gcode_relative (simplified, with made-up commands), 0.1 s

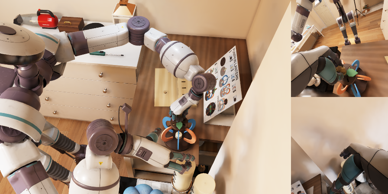R 635 -257 525, 53 53 -66, 69 -72 -2, 119, tips 21 -14 152, 30 130 154, 6 130 155. L 705 58 222, 13 5 -99, 88 46 14, 10, tips 21 -40 153, 34 -80 155, 9 -61 153. Base. Camera 574 -627 1253, -4 62 -79, 100 3 -3

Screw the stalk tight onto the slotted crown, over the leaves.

T2 G91 G1 X0.0 Y0.0 Z0.0 A0.0 B0.0 C-10.8 S0.0
